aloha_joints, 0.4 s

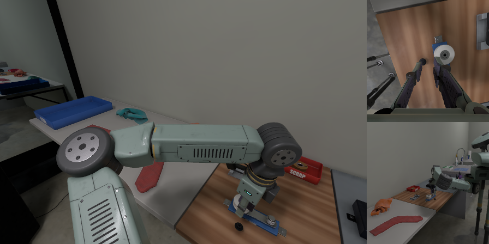R joints -52 109 72 130 72 94 -137, 579 -90 89, 13 7 -99, 82 -57 7, 27. Torso joints 584. Base. Camera 245 18 523, 87 18 -46, 20 -98 0
[-0.902, 1.905, 1.256, 2.263, 1.259, 1.637, -2.383, 0.22, 0.584, 0.000, 0.000, 0.000]

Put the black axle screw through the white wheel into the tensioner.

[-0.933, 1.907, 1.270, 2.227, 1.154, 1.609, -2.605, 0.22, 0.584, 0.000, 0.000, 0.000]
